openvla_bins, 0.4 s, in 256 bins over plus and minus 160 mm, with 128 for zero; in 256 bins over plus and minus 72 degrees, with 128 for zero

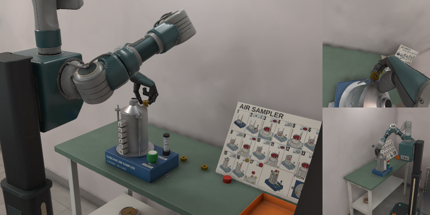R -68 -27 1538, 1 93 36, 96 -10 25, 19, tips 16 31 123, 24 65 124, 6 66 125, -10 40 58, -21 40 53. Base. Camera 772, -1 -94 -35

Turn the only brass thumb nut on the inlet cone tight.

129 128 128 128 201 156 12 129 134 125 128 127 128 128 126 128 128 129 127 128 129 127 128 128 128
